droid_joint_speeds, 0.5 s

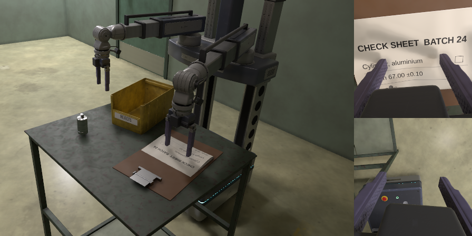R joints 3 79 79 0 -90 7, 608 -202 34, 0 0 -100, -17 -98 0, 80. L joints 18 141 157 0 -90 -12, 715 385 33, 0 0 -100, 10 -100 0, 80. Torso joints 563. Camera 1398 955 623, -67 -57 -47, -68 72 9

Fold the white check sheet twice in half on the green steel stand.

[0.00, 0.001, 0.001, 0.00, 0.00, 0.00, 0.00, 0.00, 0.002, 0.002, 0.00, 0.00, 0.00, 0.00, -0.005]
